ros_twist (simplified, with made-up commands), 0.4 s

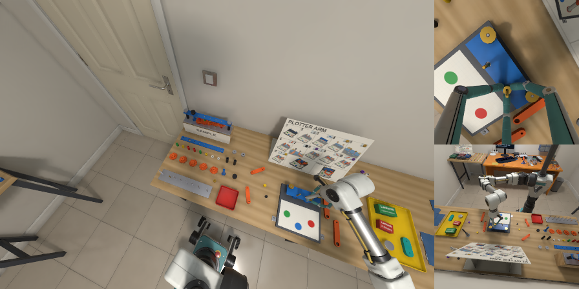R 587 -354 857, 0 0 -100, 53 -85 0, 13, tips 0 -13 198, 12 7 199, -11 6 199. Base. Camera 241 23 1678, 44 24 -87, 47 -88 -1

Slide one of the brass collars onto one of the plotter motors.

twist: {linear: {x: -0.001, y: -0.001, z: 0.002}, angular: {x: 0.00, y: 0.00, z: 0.00}}
gripper: {position: 0.027}
thumb: {thumb_x: 0.000, thumb_y: -0.020, thumb_z: 0.001}
index: {index_x: 0.022, index_y: 0.013, index_z: 0.003}
middle: {middle_x: -0.022, middle_y: 0.012, middle_z: 0.003}
cmd_vel: {linear: {x: 0.000, y: 0.000}, angular: {z: 0.000}}
